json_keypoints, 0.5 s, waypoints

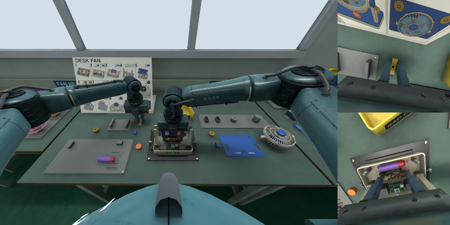R 405 -17 36, 0 -1 -100, -1 -100 1, 64. L 532 150 13, 0 0 -100, -1 -100 0, 17. Base. Head 0 42. Camera 113 0 446, 74 0 -67, 0 -100 0
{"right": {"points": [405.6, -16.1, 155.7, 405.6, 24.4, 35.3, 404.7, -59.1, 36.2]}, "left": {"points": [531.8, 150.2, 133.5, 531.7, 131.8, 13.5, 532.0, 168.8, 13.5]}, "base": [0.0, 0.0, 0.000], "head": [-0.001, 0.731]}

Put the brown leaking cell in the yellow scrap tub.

{"right": {"points": [405.7, -16.6, 160.7, 405.7, 19.0, 40.5, 404.6, -53.6, 41.0]}, "left": {"points": [532.0, 151.0, 144.6, 531.8, 106.3, 24.6, 532.0, 196.0, 24.7]}, "base": [-0.4, 0.3, 0.000], "head": [-0.001, 0.730]}
